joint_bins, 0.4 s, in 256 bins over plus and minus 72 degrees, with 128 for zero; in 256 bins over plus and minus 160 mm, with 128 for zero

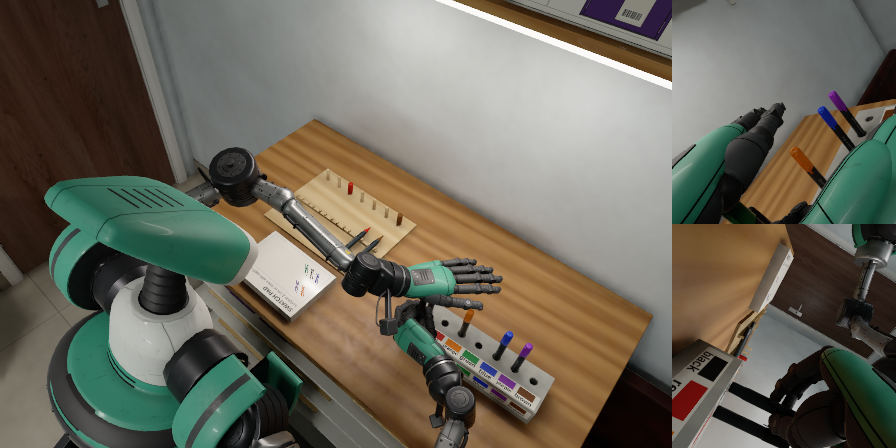R joints 148 111 -132 124 154 -46 -161, 498 -258 117, 89 42 -17, -42 91 4, 8, tips 15 36 125, 24 58 125, 6 59 125, -11 43 56, -22 42 51. L joints 123 -8 -94 85 42 -57 78, 531 -300 139, 37 -27 -89, -71 53 -46, 30, tips 56 -104 74, 27 -143 97, 5 -154 102, -18 -145 98, -40 -123 85. Torso joints 104. Base. Camera -3 -497 970, 48 46 -75, 71 -71 2

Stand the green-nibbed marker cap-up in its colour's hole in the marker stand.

128 128 128 127 128 128 128 0 128 128 128 128 128 128 128 128 128 128 128 128 128 128 128 117 128 130 128 117 125 127 80 128 128 128 128 128 128 128 128 128 128 128 128 128 128 128 129 128 128 128
